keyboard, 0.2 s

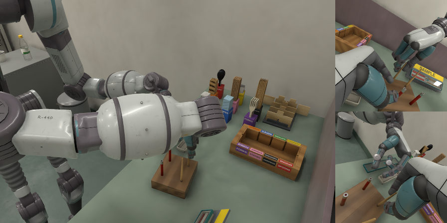R 75 582 596, 0 100 0, 2 0 100, 8, tips 22 38 153, 23 77 155, 8 54 92. L 20 593 673, -19 49 -85, -98 0 22, 9, tips 22 -38 153, 23 -79 154, 9 -54 92. Camera 706, 0 58 81, 100 0 0

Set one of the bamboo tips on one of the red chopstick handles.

R> f24 x8 thumb 0 5 -1 index 1 -4 -1 middle 0 0 -2 L> x9 thumb 1 -10 -2 index 1 9 -1 middle 0 0 -3
